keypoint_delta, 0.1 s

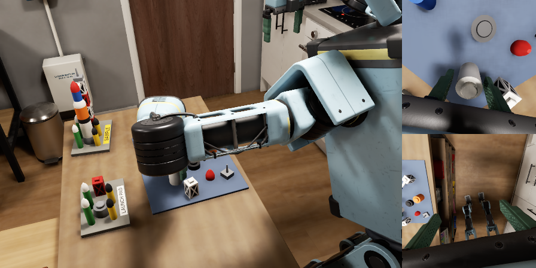R 229 425 1106, 0 100 0, 85 0 52, 110. L -121 721 818, -1 100 -1, 80 0 -61, 56. Base. Camera 768, -3 58 81, 100 6 0

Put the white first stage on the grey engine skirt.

R500500500 L500500500468499524532500476 B500500500
